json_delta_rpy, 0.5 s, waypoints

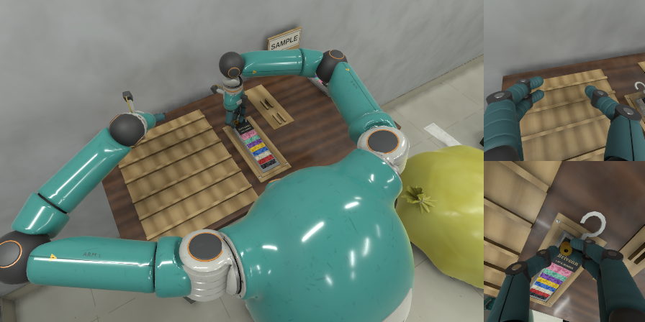R 498 -82 63, 0 0 -100, 52 -85 0, 17, tips 0 -18 146, 12 17 147, -12 16 147. L 558 193 185, 72 -23 -65, -30 -95 0, 63, tips 0 41 146, 12 -40 147, -12 -40 146. Base. Camera -96 240 811, 49 -28 -83, -53 -85 -3

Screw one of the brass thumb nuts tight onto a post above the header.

{"right": {"position": {"x": -1.1, "y": -3.0, "z": -0.8}, "rotation": {"roll": 0.2, "pitch": 0.3, "yaw": 67.6}, "grip": 0.13, "thumb": {"thumb_x": 0.0, "thumb_y": 0.3, "thumb_z": 0.0}, "index": {"index_x": 0.0, "index_y": -0.1, "index_z": -0.1}, "middle": {"middle_x": 0.0, "middle_y": -0.2, "middle_z": 0.0}}, "left": {"position": {"x": -0.1, "y": -0.1, "z": 0.1}, "thumb": {"thumb_x": 0.0, "thumb_y": 0.2, "thumb_z": 0.0}}}
